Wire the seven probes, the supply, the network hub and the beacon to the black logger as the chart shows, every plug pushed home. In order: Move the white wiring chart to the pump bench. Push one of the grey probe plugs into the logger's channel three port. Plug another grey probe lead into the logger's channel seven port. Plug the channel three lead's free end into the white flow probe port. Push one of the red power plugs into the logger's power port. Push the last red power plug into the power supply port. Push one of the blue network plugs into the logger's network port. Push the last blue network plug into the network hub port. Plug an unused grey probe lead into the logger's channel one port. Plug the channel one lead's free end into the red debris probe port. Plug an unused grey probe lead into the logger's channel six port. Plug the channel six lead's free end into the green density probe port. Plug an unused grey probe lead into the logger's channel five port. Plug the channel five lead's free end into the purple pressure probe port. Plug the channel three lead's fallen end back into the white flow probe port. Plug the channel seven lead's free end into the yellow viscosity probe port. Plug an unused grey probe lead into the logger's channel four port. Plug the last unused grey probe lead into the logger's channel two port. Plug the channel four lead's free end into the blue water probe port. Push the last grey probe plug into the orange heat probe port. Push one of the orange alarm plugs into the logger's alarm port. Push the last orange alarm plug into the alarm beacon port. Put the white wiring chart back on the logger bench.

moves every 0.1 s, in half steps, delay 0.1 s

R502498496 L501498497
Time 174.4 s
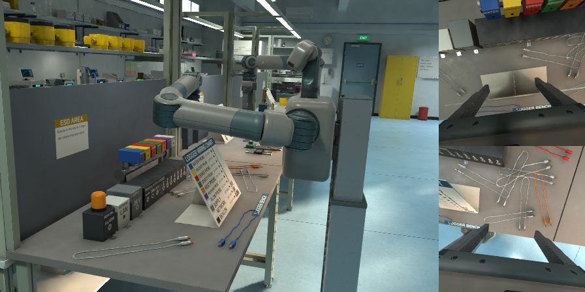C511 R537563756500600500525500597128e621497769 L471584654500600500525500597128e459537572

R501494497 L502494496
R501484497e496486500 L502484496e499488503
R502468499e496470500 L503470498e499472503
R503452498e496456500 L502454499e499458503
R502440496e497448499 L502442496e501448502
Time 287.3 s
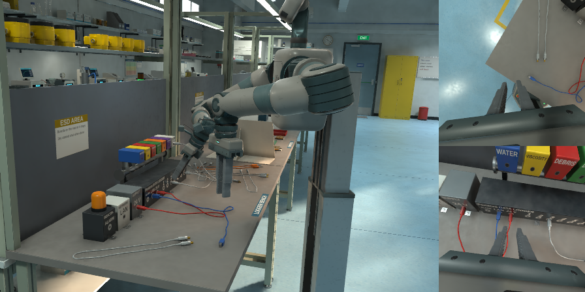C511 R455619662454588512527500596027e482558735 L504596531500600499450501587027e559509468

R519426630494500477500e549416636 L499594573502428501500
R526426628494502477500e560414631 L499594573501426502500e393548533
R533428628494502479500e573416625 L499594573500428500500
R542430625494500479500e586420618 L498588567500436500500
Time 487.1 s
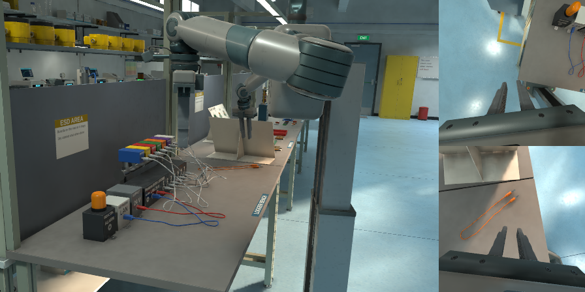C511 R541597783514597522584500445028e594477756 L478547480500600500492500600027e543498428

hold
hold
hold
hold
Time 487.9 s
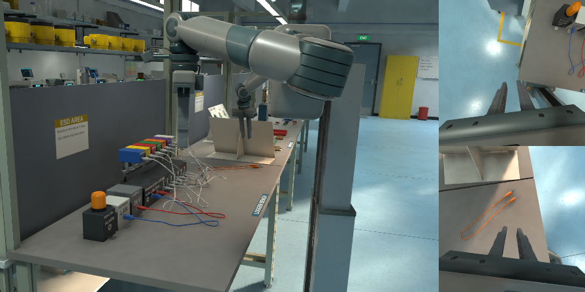C511 R540597783514597522584500445028e594477757 L478547479500600500492500600027e543499428

R513518525507516495500
R522536547511530491500
R528548566514540487500
R535560581517550484500
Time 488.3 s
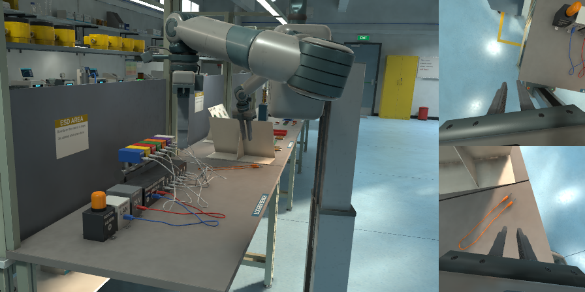C511 R543601788521595524576500435028e591480758 L478547479500600500492500600027e543499428

R540566587517556480500
R544568588518560477500
R541566587516558476500
R539564575514552477500
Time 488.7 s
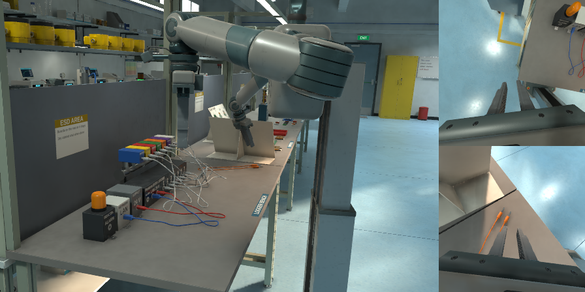C511 R549614804541589522549499413028e577491761 L478547479500600500492500600027e543499428

R530560561509542481500
R521552539507528486500
R513542520
R507526506504504498500
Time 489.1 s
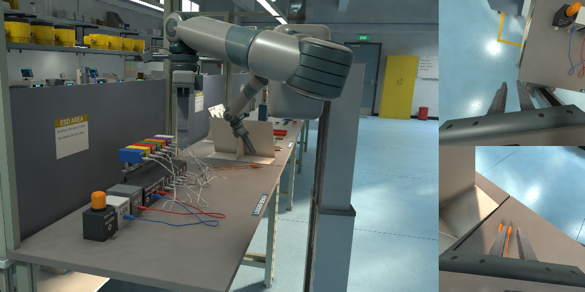C511 R554624814555582514526499403028e559508760 L478547479500600500492500600027e543499428

hold
hold
hold
hold
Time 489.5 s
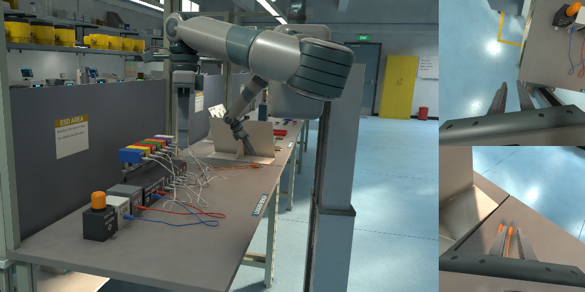C511 R555627815555582514525500403028e556512759 L478547479500600500492500600027e543499428

R507516501500502500500
R512536503500504500500
R519560505500506500500
R521572504500506500500
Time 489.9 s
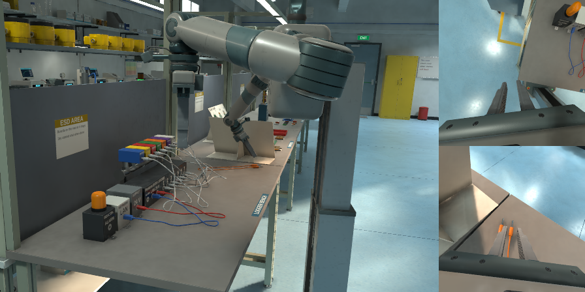C511 R556631815556582513524500403028e555514758 L478547479500600500492500600027e543499428

R519568503
R513558501
R507544501
R504536500
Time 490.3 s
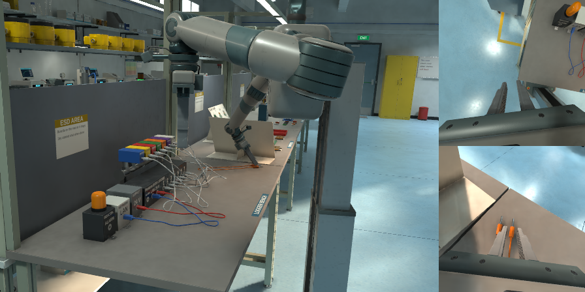C511 R559643816556582512521500402028e549528754 L478547479500600500492500600027e543499428

R502522499
hold
hold
R502500499
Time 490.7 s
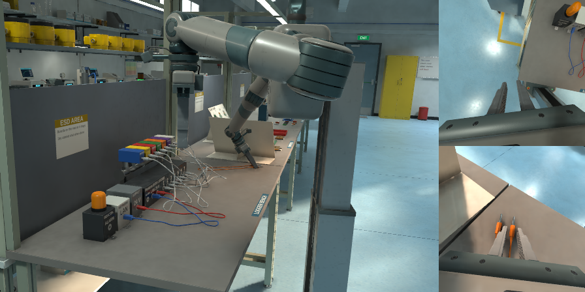C511 R559647816556582512521500402028e547535750 L478547479500600500492500600027e543499428

hold
R502498499500502500472
hold
hold
hold
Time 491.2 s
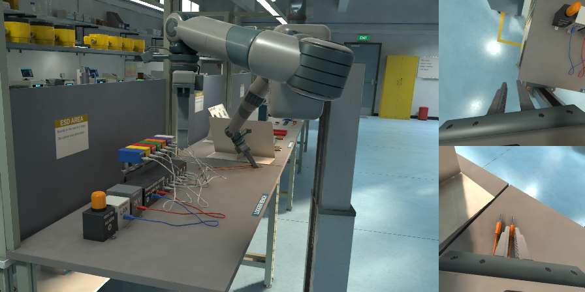C511 R559647816556582512521500402014e546536750 L478547479500600500492500600027e543499428

R501496497
R497480499
R495460498e511442526
R488434497
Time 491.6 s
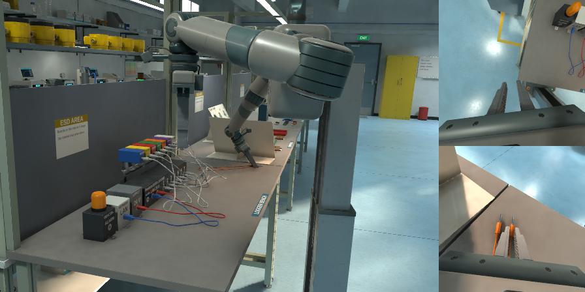C511 R558645816556582512521500402014e547534750 L478547479500600500492500600027e543499428

R487420495500500500500
R487422495
R491438495
R494464496
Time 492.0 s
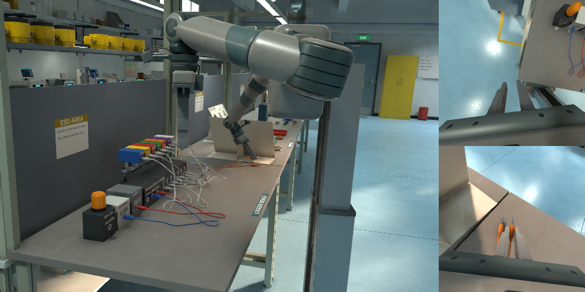C511 R556633816556582513521501402014e552519757 L478547479500600500492500600027e543499428

hold
R499496498
hold
hold
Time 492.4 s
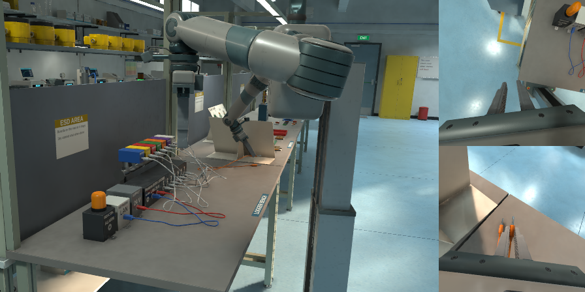C511 R555630815556582512521500402014e553515758 L478547479500600500492500600027e543499428

R498494481499490503500
R493490459499480507500
R487484434497468512500
R482480416494460516500
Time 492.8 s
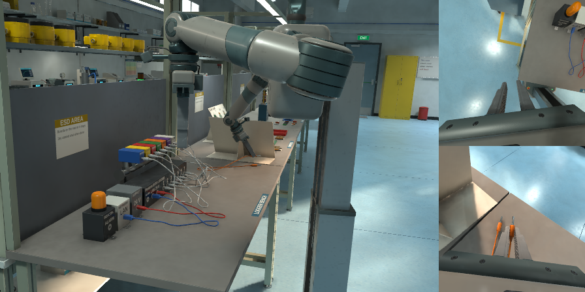C511 R554629811553583516529501404014e557512759 L478547479500600500492500600027e543499428

R475478400492452517500
R470476384488446518500
R466476371486440517500
R466474360482434519500
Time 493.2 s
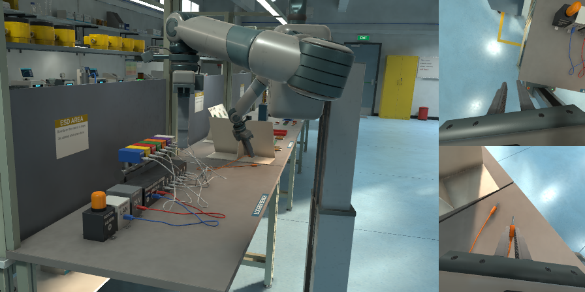C511 R549625793538589527557501418014e570498761 L478547479500600500492500600027e543499428

R466472354479432518500
R466470349478430516500
R465472347477430512500e533472497
R466472345476430510500e529482496
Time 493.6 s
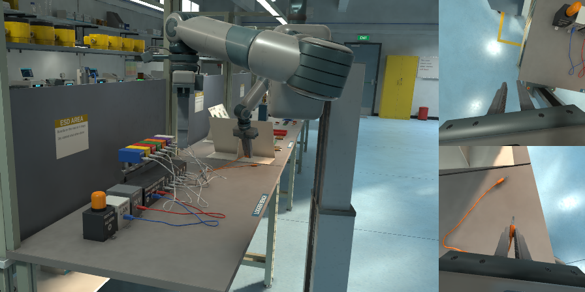C511 R543620767516595528586500449014e580489761 L478547479500600500492500600027e543499428

R467472347475430508500
R469474346474430505500
R469476346475430502500
R467480347476432499500
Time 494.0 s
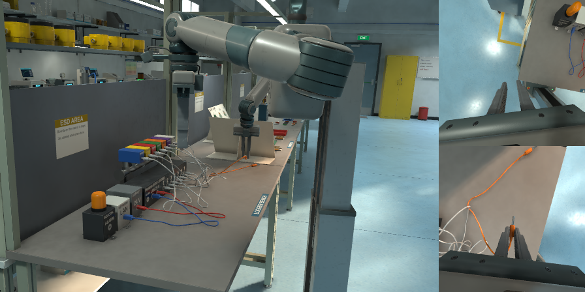C511 R536615739502598517600500490014e583487760 L478547479500600500492500600027e543498428

R463484348480434498500
R459490352483436496500
R455496354485438496500
R450504358489442496500
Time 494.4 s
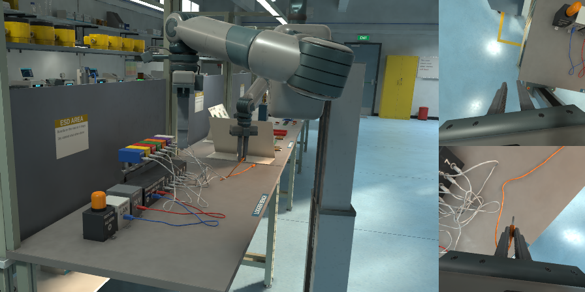C511 R529613712499600505595500531014e575493761 L478547479500600500492500600027e543498428

R446510360492444497500
R439516363495446498500e357612470
R435520364497448499500e343612454
R434522365498448501500e340606436
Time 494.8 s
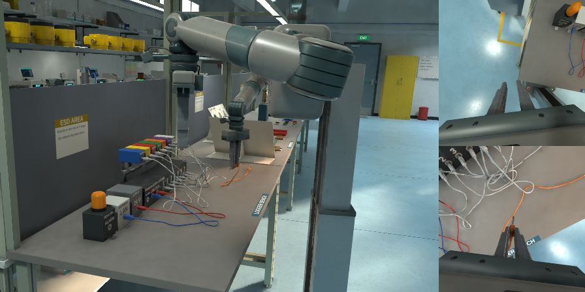C511 R519615687500600500578500562014e554512759 L478547479500600500492500600027e543499428

R432524366500450500500e342602420
R427526370502452504500e349592406
R420528375504456509500e358584393
R411528384509460516500e371574388
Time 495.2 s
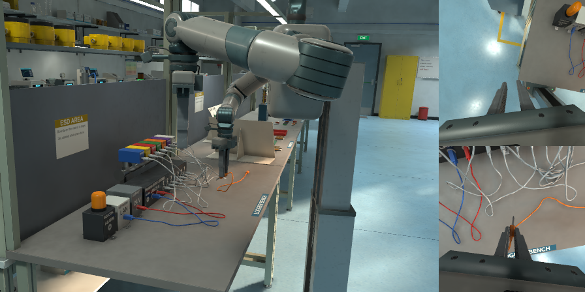C511 R505620663499600501555500583014e525531746 L478547479500600500492500600027e543499428

R402528392513466525500e384568382
R390530401516472537500e402562379
R379530410518478547500e418558381
R371530416517482556500e436556382
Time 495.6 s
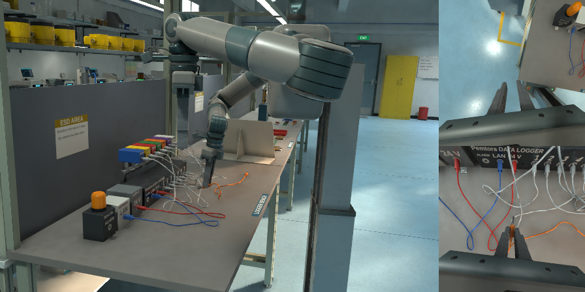C511 R486626644482598508537499593014e503544724 L478547479500600500492500600027e543499428

R369530428518486558500e449550391
R379528447515488550500e463536414
R392530472509492537500e476518443
R406534499504494524500e487504475
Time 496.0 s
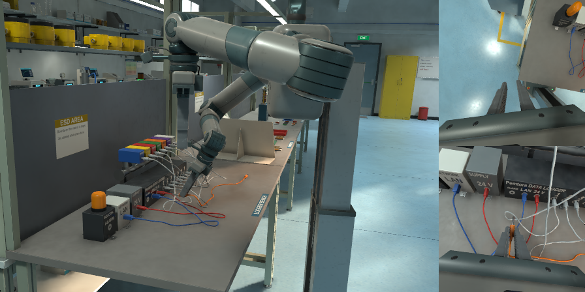C511 R463631631452586515528499596014e493552704 L478547479500600500492500600027e543499428

R418534518501498513500e494494496
R435530526e496490506
R454524524499500503500
R475514517
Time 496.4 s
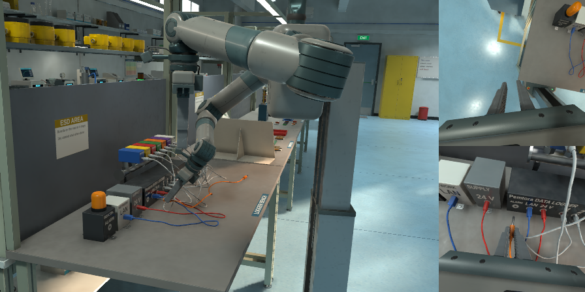C511 R449638633445582516527500596014e491552701 L478547479500600500492500600027e543499428

hold
hold
hold
hold
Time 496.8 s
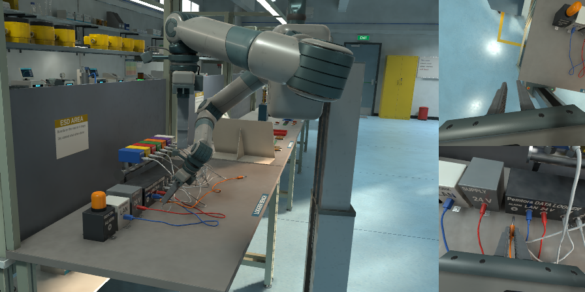C511 R447639634444582515527500596014e491552702 L478547479500600500492500600027e544499428

hold
hold
R502498504
hold
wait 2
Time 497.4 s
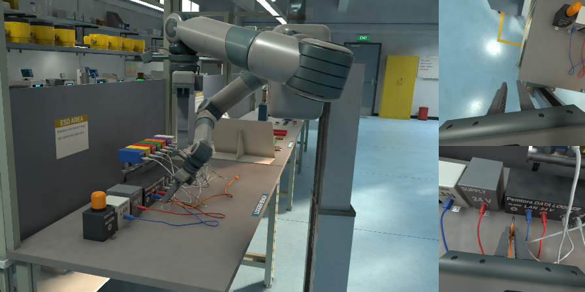C511 R447639634444582515527500596014e491552702 L478547479500600500492500600027e543499428

R489498505
R475500507
R469500509
R471500508
R475498508
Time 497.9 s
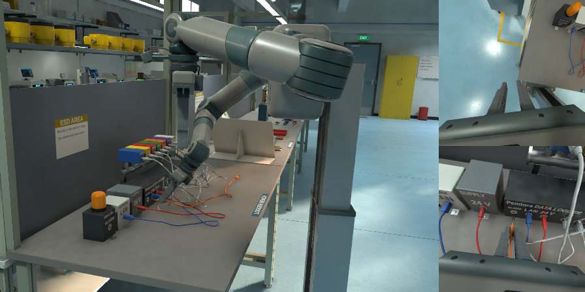C511 R443639635444582515527500596014e490551702 L478547479500600500492500600027e543499428

R479498507500500500500e488488497
R481498506
R482496508
R487496506
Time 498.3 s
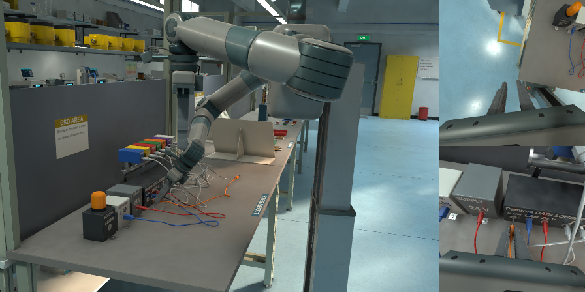C511 R439639636445582515527500596014e489549702 L478547479500600500492500600027e544499428

hold
hold
hold
R490496507
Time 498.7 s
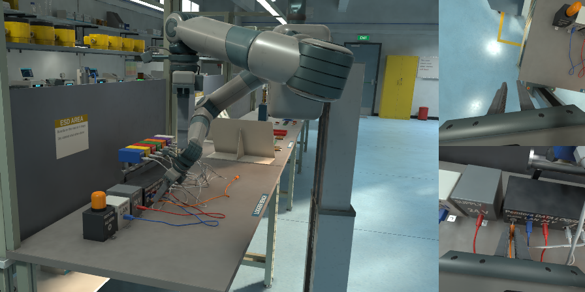C511 R437639637445582515527500596014e488549702 L478547479500600500492500600027e543499428

R482496508
R476496510
R475496508
R472496510
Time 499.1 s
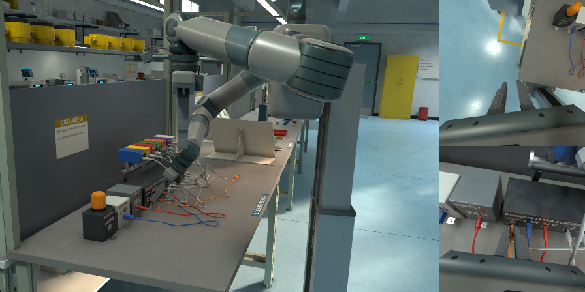C511 R435639637446583515527500596014e488548703 L478547479500600500492500600027e543499428

R468496512
R472496510
R480496509
hold
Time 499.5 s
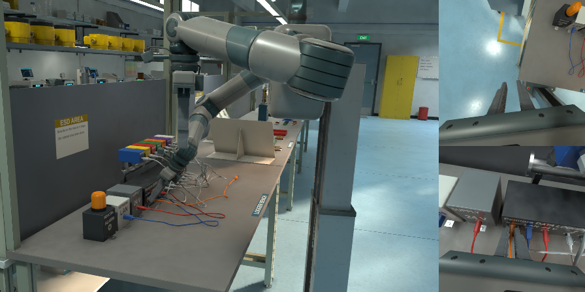C511 R433639638446583515527500596014e488548702 L478547479500600500492500600027e543499428

hold
R492496506
R495496504502500504515
R497496503502500504514
hold
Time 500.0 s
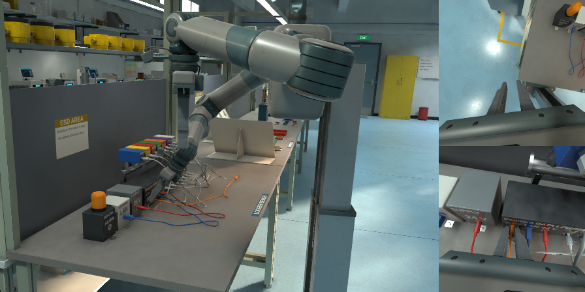C511 R432639638445582515527500596029e488548703 L478547479500600500492500600027e543499428

hold
hold
hold
hold
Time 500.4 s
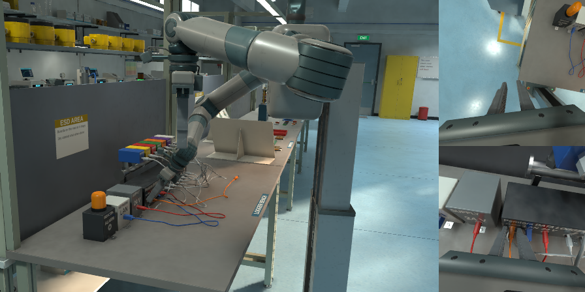C511 R432639638445582516527499596028e488548702 L478547479500600500492500600027e543499429

R501500502
hold
hold
R513482499e494490502
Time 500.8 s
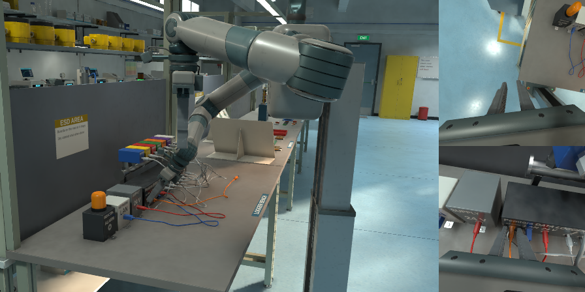C511 R432639638445582516527499596028e488548702 L478547479500600500492500600027e543499428

R524466494e494486507
R537452491499500498500e493482509
R546446487498500494500e494480511
R564438481496500485500e490474513
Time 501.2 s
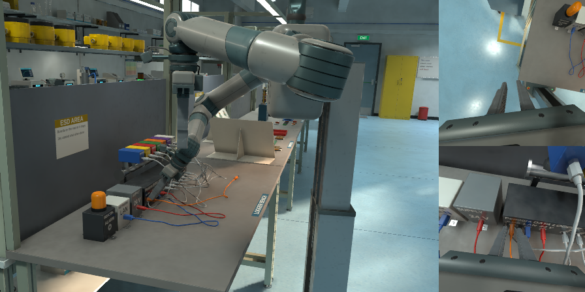C511 R436634637445582515526500596028e487546703 L478547479500600500492500600027e544499428

R579432477493500473500e487468516
R594428481490500467500e490464522
R602426493491500463500e494458531
R612426517490500461500e508454549
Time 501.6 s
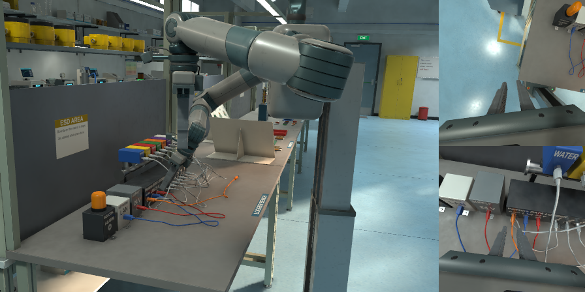C511 R448623633456589512526500596028e486541707 L478547479500600500492500600027e544499428

R617426539490500461500e522452567
R610430559491504465500e536452580
R594436573491510469500e544446583
R561444587493518479500
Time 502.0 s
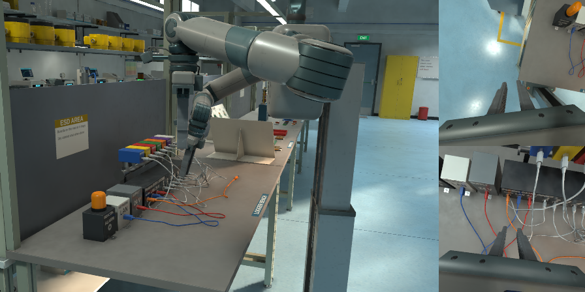C511 R468610638477597506527500596028e489533718 L478547479500600500492500600027e543499428

R527452599496528486500
R492460614501540497500
R469468626503548503500
R470474633505550507500e576454570
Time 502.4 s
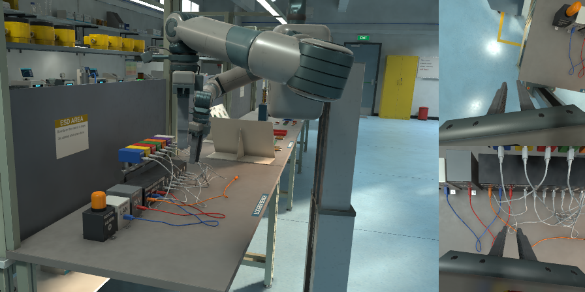C511 R474600655487599506542500591028e500523734 L478547479500600500492500600027e544499428

R486478634506552508500e580456566
R515482633505552507500e593460565
R541486631504552505500e606464564
R562488630503552501500e617462561
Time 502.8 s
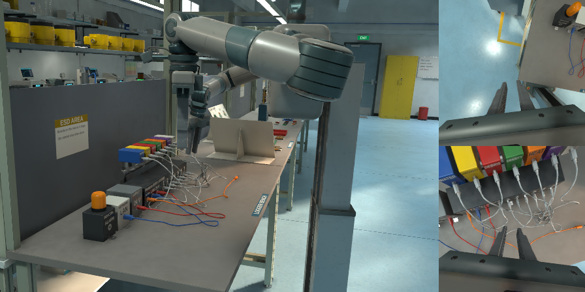C511 R471596679486598513568500573028e515515746 L478547479500600500492500600027e544499428

R575492629500550500500e626454555
R579492629500550500500
R580492627500550500500
R581494624502552499500
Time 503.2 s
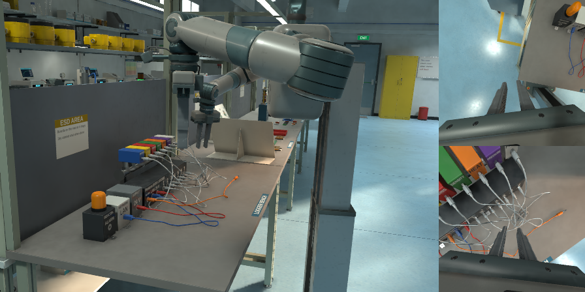C511 R483595702490598517588500548028e538507757 L478547479500600500492500600027e544499428

R581498622504552500500
R580512616507550501500
R581528609510548502500
R581548598515548500500
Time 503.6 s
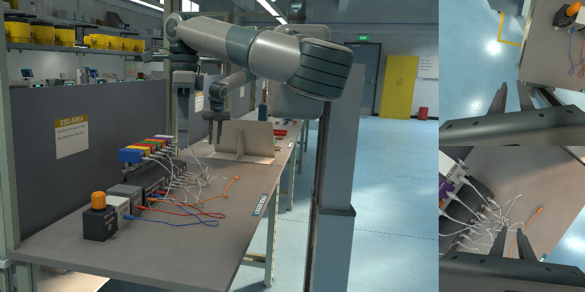C511 R497595724496598521599500517028e561499761 L478547479500600500492500600027e543499428

R579564588520546500500
R581584576525546498500
R580594570529544496500
R575598559528540494500
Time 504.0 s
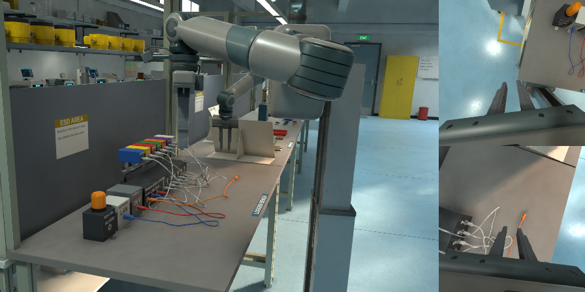C511 R512606741504595531599500488028e568497761 L478547479500600500492500600027e543499428

R564592549524534494500
R544576531515522496500
R524558516507512497500
R511532504504504498500
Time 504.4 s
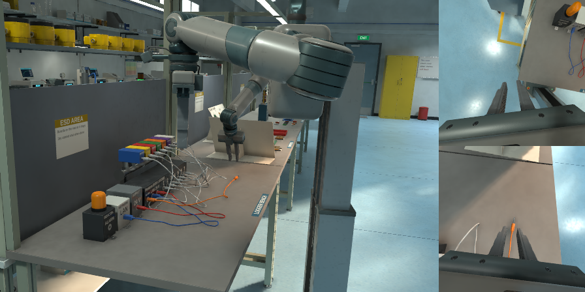C511 R523623751515589543594500466028e562505760 L478547479500600500492500600027e543499428

hold
hold
hold
R502500499
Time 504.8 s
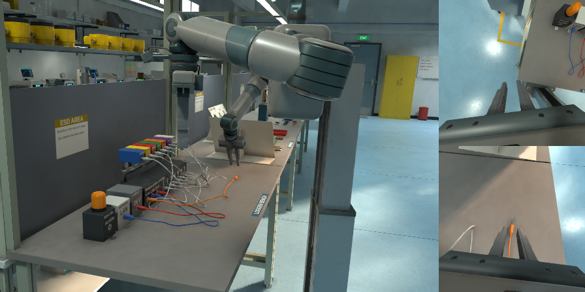C511 R524627751517588544593500464028e560508760 L478547479500600500492500600027e543499428

Re494496501
hold
hold
R504516505
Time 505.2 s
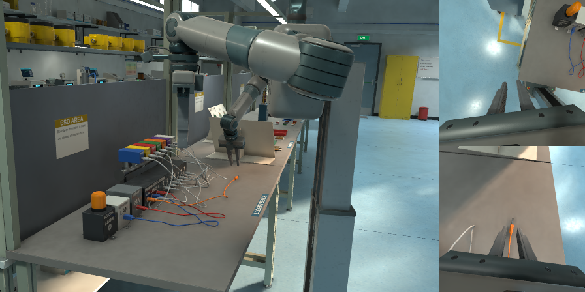C511 R524627751517588544593500465028e559508760 L478547479500600500492500600027e543499428

R507534510
R509558516
R511570519
R509568516
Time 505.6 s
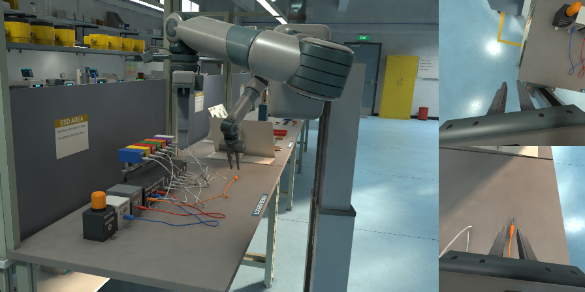C511 R525635753517588544593500464028e557510759 L478547479500600500492500600027e543499428

R507556510
R503546503
R504538500
R502524499
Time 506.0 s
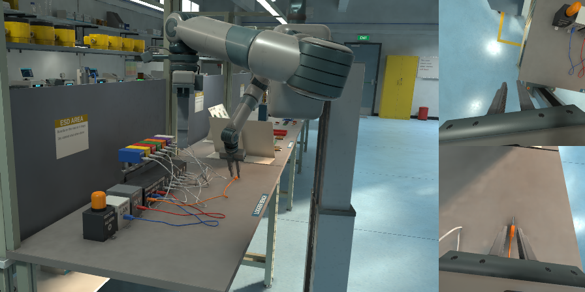C511 R526645755517588544593500464028e554517758 L478547479500600500492500600027e543499428

hold
hold
hold
R502498499500502500473
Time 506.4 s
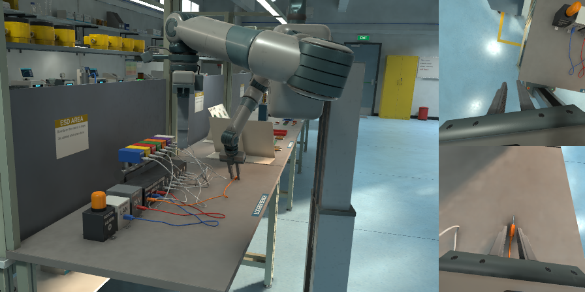C511 R526647755517588544593500465028e553519757 L478547479500600500492500600027e543499428

hold
R500498500
hold
R499488498
